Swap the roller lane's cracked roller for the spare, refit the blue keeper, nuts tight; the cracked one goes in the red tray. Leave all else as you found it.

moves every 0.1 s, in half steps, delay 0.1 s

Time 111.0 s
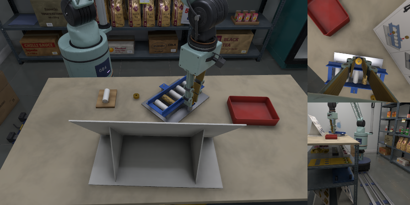C546 R539645397500600500440500420027e472488463

R500500500500418500500
R500500500500418503500
R500500500499418502500
R500500500500418500500
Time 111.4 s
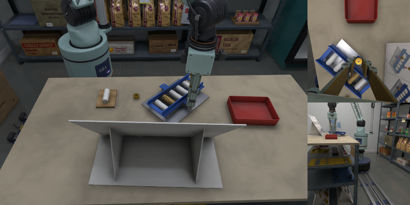C546 R539645397499600500498500400027e473488463

R500500500501418498500
R500500500500418500500
R500500500499418502500
R500500500500418500500
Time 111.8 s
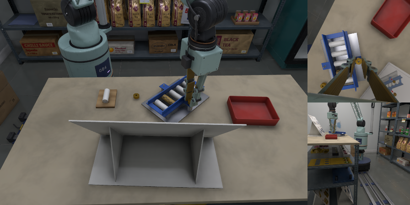C546 R539645397500600500557500418027e472488463

R500500500500418500500
R500500500500418500500
R500500500500418500500
R500500500500418500500
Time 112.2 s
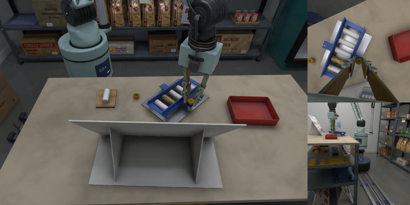C546 R539645397500600500594500466027e472488463

R500500500500418500500
R500500500500420500500
R500500500500418500500
R500500500500418500500
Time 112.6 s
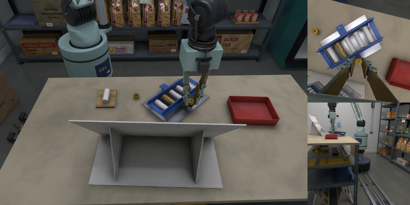C546 R539645397500600500596500527027e472488463

R500500500500428500500
R500502500500460500500
R500502500500488500500
hold
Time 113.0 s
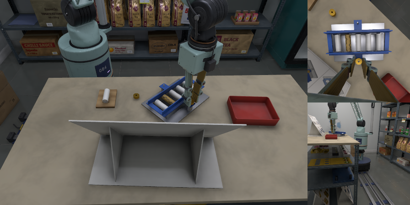C546 R539645397500600500582500557027e472488463

hold
R500500500500506500510
R500500500500518500505
R500500500500544500500
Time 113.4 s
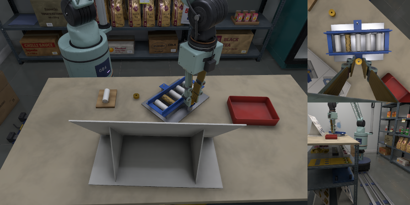C546 R539645397500600500585500552028e472488463

R500500500500568500500
R500500500500580500500
R500500500500582500500
R500500500500582500500
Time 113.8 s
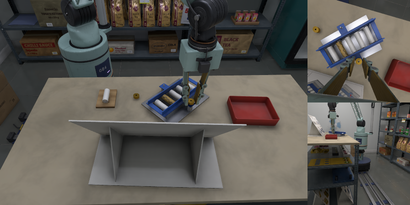C546 R539645397500600500600500499032e472488463

R500500500500582500500
R500500500500582500500
R500500500500582500500
R500498500500582500500
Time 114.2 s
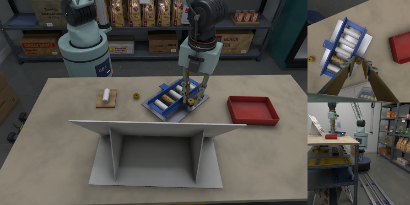C546 R539645397500600500581500441032e472488463

R500498500500582500500
R500500500500582500500
R500502500500582500500
R500500500500582500500
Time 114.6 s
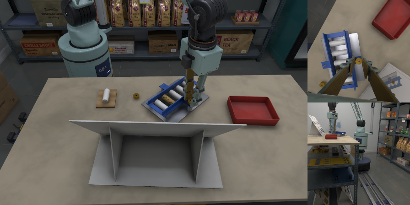C546 R539645397500600500531500405032e472488463

R500500500500582500500
R500500500500582500500
R500500500500580500500
R500500500500580500500
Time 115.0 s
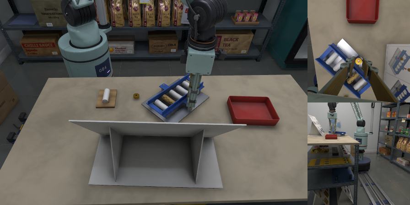C546 R539645397500600500471500404032e472488463

R500500500500582500500
R500500500500582500500
R500500500500582500500
R500500500500582500500
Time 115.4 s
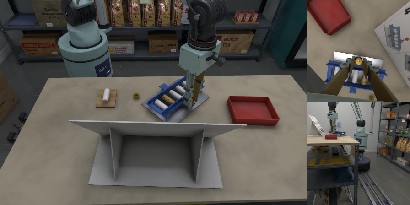C546 R539644397500600500421500439032e472488463

R500500500500582500500
R500500500500582500500
R500500500500582500500
R500500500500582500500
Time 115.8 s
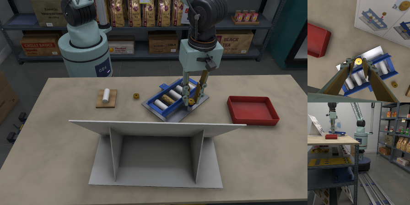C546 R539645397500600500400500497032e472488463

R500500500500582500500
R500500500500582500500
R500500500500582500500
R500500500500580500500
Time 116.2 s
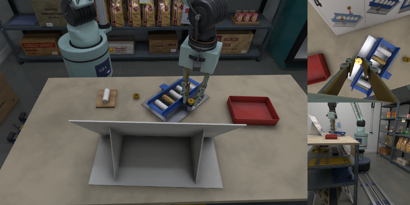C546 R539644397500600500417500556032e472488463

R500500500500580500500
R500500500498582499500
R500500500498582499500
R500500500500582500500
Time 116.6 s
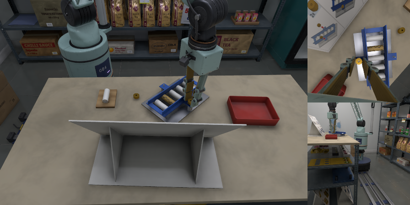C546 R539644397500600499464501593032e472488463

R500500500500582500500
R500500500500582500500
R500500500500582500500
R500500500500582500500
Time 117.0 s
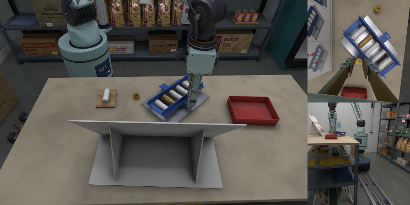C546 R539645397500600500526500597032e472488463

R502500501500570500500
R500500500500540500500
hold
hold
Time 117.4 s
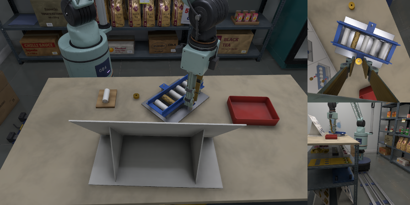C546 R538645397499600500556500583032e473488463

hold
R500500500500494500489
R500500500500484500500
R500500500500458500500
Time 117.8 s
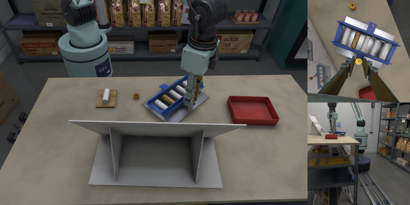C546 R539645397500600500551500586027e472488463

R500500500500432500500
R500500500500418500500
R500500500500416500493
R500500500500418500504
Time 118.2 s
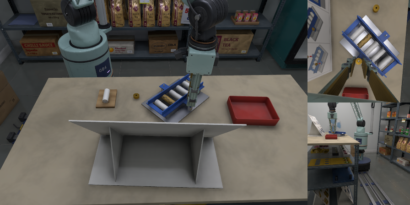C546 R539645397500600500498500600027e472488463

R500500500500418500500
R500500500500418500500
R500500500500418500500
R500500500500418500500
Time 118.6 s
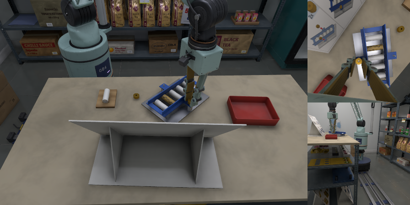C546 R539645397500600500440500580027e472488463

R500500500500418500500
R500500500500418500500
R500500500500418500500
R500500500500420500500
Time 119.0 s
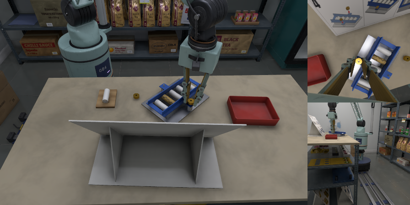C546 R539645397500600500405500530027e472488463

R500500500500420500500
R500500500500418500500
R500500500500418500500
R500500500500418500500
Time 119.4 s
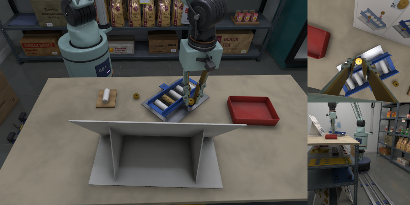C546 R539644397500600500405500469027e472488463

R500500500500418500500
R500500500500418500500
R500500500500418500500
R500500500500418500500
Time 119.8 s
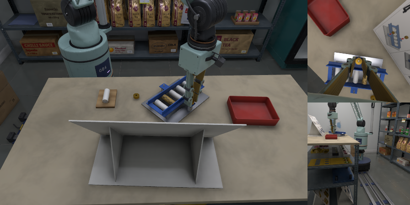C546 R539644397500600500440500420027e472488463

R500500500499418502500
R500500500499418502500
R500500500500418500500
R500500500500418500500
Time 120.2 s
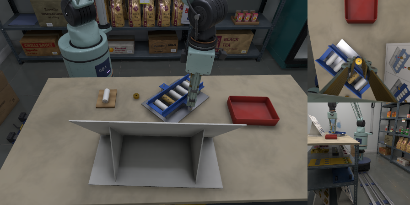C546 R539644397500600500498500400027e472488463

R500500500500418500500
R500500500499418502500
R500500500500418500500
R500500500500418500500
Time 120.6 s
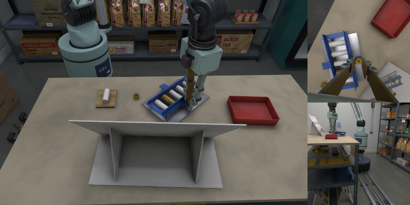C546 R539644397500600500557500418027e472488463

R500502500500418500500
R500502500499420502500
R500502500500418500500
R500502500500418500500
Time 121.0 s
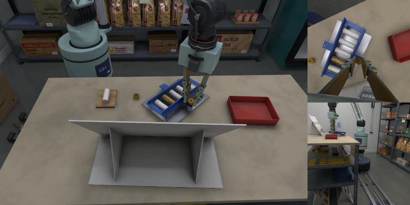C546 R539644397500600500594500466027e472488463

R500502500500418500500
R500502500499418502500
R500502500500418500500
R500502500500418500500
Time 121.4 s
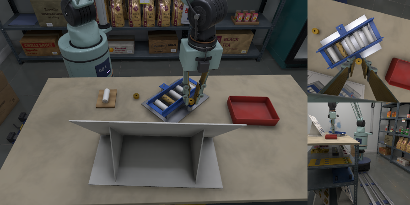C546 R539644397500600500596500527027e472488463

R500502500500428500500
R500502500500460500500
R500502500500488500500
hold
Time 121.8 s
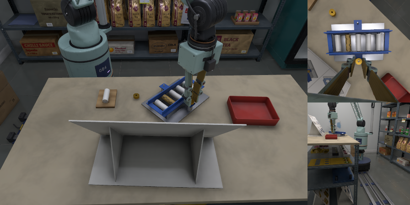C546 R539644397500600500582500557027e472488463

hold
R500500500500506500510
R500500500500518500506
R500500500500544500500
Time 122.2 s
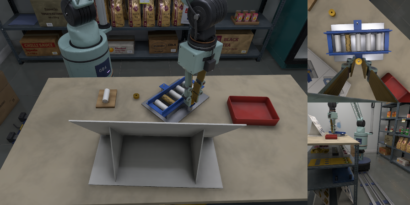C546 R539644397500600500585500552027e472487463

R500500500500568500500
R500500500500580500500
R500500500500582500500
R500500500500582500500
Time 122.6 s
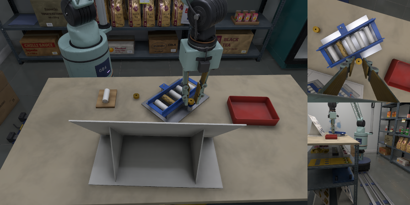C546 R538644397500600500600500499033e472487463

R500500500500582500500
R500500500500582500500
R500500500500582500500
R500500500500582500500
